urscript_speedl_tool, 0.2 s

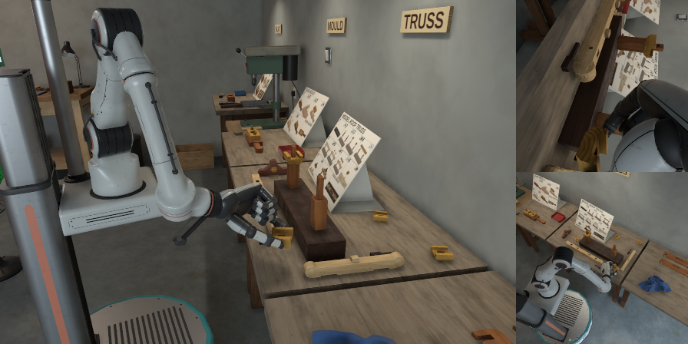R 45 490 823, 83 53 -17, 22 -4 97, 31, tips 21 31 176, 22 102 178, 9 64 89, -14 60 80, -31 59 73. Base. Camera 592, -1 36 93, 100 2 0

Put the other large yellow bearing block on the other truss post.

speedl(in_tool([-0.144, 0.051, -0.054, 0.46, -0.36, 0.36]), a=5)
rq_move(226)
set_thumb([0.000, 0.000, 0.000])
set_index([0.000, 0.000, 0.000])
set_middle([0.000, 0.000, 0.000])
set_ring([0.000, 0.000, 0.000])
set_little([0.000, 0.000, 0.000])
set_base([0.000, 0.000, 0.00])
